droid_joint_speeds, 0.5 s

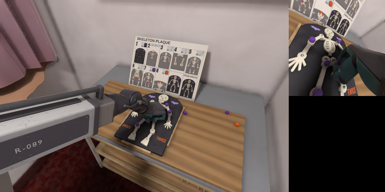R joints -3 69 38 -14 -34 22, 643 21 804, 0 -1 -100, 99 -17 0, 1, tips 18 34 104, 18 63 105, 6 36 87, -9 31 78, -18 32 70. Torso joints 691. Base. Camera 297 -323 1382, 49 57 -66, 72 -69 -6

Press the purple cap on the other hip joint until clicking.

[0.00, 0.01, -0.002, 0.01, -0.01, -0.01, 1.00, 0.000, 0.003, -0.002, 0.001, -0.006, -0.004, 0.002, -0.005, -0.015, 0.000, -0.003, -0.012, 0.003, -0.003, -0.013, 0.000, 0.000, 0.000, 0.000]
